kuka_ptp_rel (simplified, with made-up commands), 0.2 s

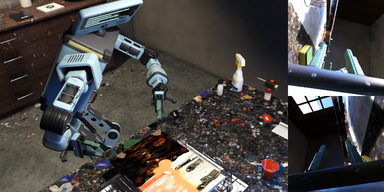R joints 33 96 -115 131 -90 -115 58, 166 -489 860, 96 -29 0, 0 0 -100, 45. L joints 88 9 -92 86 10 13 -41, 434 -225 869, 0 -100 0, 0 0 100, 45. Torso joints 374. Camera 497 -1456 1830, -9 82 -57, 100 7 -5

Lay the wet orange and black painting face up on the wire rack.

END
